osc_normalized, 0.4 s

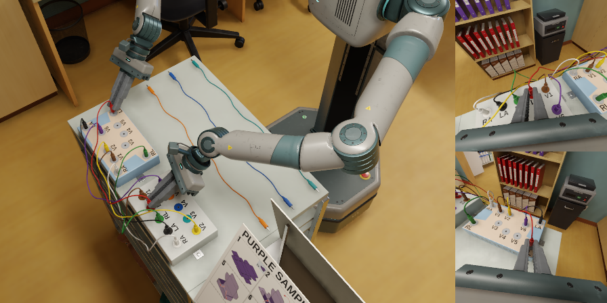R 772 -250 77, 69 19 -70, 27 -96 0, 11. L 851 112 78, 69 -18 -70, -25 -97 0, 10. Base. Camera 1055 734 1241, -33 -45 -83, -81 59 0

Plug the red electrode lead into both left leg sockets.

[-0.001, 0.001, -0.088, 0.000, 0.000, 0.000, 1.00, -0.001, -0.004, -0.091, 0.000, 0.000, 0.000, 1.00, 0.000, 0.000, 0.000]
